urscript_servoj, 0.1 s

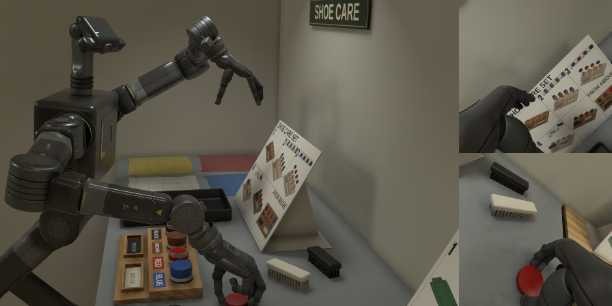R joints 93 85 -101 94 81 -40 14, 485 -509 16, 0 1 -100, 100 0 0, 46, tips 15 14 124, 24 76 126, 6 76 125, -10 40 66, -22 39 60. L joints 122 18 -76 92 81 -101 72, 481 12 353, 0 0 -100, -100 0 0, 96, tips 15 12 123, 21 -106 124, 4 -106 125, -13 -107 122, -28 -104 102. Torso joints 233. Base. Camera 491 -1529 602, -2 97 -25, 100 2 0
servoj([1.6285, 1.4829, -1.7687, 1.6335, 1.4103, -0.7008, 0.2366]) # right
rq_move(132) # right
set_thumb([0.015, 0.014, 0.124]) # right
set_index([0.024, 0.076, 0.126]) # right
set_middle([0.006, 0.076, 0.125]) # right
set_ring([-0.010, 0.040, 0.066]) # right
set_little([-0.022, 0.039, 0.060]) # right
servoj([2.1356, 0.3137, -1.3231, 1.6018, 1.4057, -1.7658, 1.2517]) # left
rq_move(0) # left
set_thumb([0.015, 0.012, 0.123]) # left
set_index([0.021, -0.106, 0.124]) # left
set_middle([0.004, -0.106, 0.125]) # left
set_ring([-0.013, -0.107, 0.122]) # left
set_little([-0.028, -0.104, 0.102]) # left
set_torso([0.233])
set_base([0.000, 0.000, 0.0000])

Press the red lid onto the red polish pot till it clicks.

rq_move(173) # right
set_thumb([0.015, 0.020, 0.123]) # right
set_index([0.024, 0.073, 0.125]) # right
set_middle([0.006, 0.074, 0.124]) # right
set_little([-0.021, 0.039, 0.060]) # right
set_base([0.000, 0.000, -0.0001])
